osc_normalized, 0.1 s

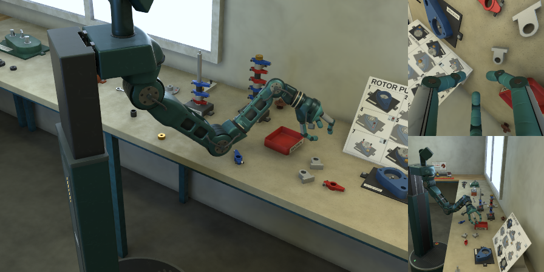R 696 -86 145, 57 -8 -82, -43 82 -38, 46, tips 0 -31 152, 27 16 152, -27 16 152. Base. Camera -292 -1254 1037, 35 77 -53, 91 -40 2

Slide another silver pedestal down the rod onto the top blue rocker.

[0.000, 0.000, -0.020, 0.000, 0.000, 0.000, 0.38, 0.000, 0.000, 0.000, 0.000, 0.000, 0.000, 0.000, 0.000, 0.000, 0.000, 0.000, 0.000]
